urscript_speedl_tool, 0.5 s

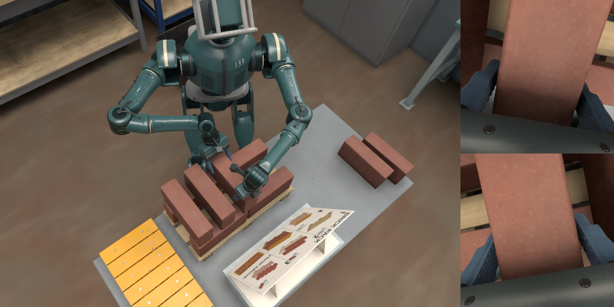R 9 1273 691, 27 90 -34, -79 0 -62, 78. L 103 1274 571, -13 98 17, 78 0 62, 78. Base. Camera 1536, 3 86 50, 100 -4 0

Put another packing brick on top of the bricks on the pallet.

speedl(in_tool([0.052, 0.000, -0.106, 0.00, 0.00, 0.00]), a=5) # right
rq_move(74) # right
speedl(in_tool([0.026, -0.001, -0.116, 0.00, 0.00, 0.00]), a=5) # left
rq_move(74) # left
set_base([0.000, 0.000, 0.000])
